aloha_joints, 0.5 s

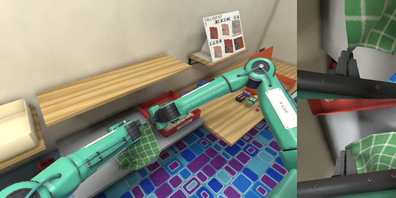R joints 122 23 -126 104 -112 49 0, 690 -78 974, 65 9 -75, -75 -1 -66, 2. L joints 117 27 -119 104 66 -72 -2, 687 143 974, 62 21 -75, -77 -2 -64, 2. Torso joints 542. Base. Camera 183 281 1605, 64 -46 -61, -58 -81 -1
[2.034, 0.469, -2.079, 1.816, 1.157, -1.259, -0.036, 0.02, 2.128, 0.410, -2.204, 1.824, -1.954, 0.863, 0.006, 0.02, 0.542, 0.000, 0.000, 0.000]

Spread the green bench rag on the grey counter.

[1.914, 0.407, -2.114, 1.628, 1.085, -1.156, -0.070, 0.00, 1.962, 0.375, -2.180, 1.634, -2.026, 0.813, -0.059, 0.04, 0.542, 0.000, 0.000, 0.000]
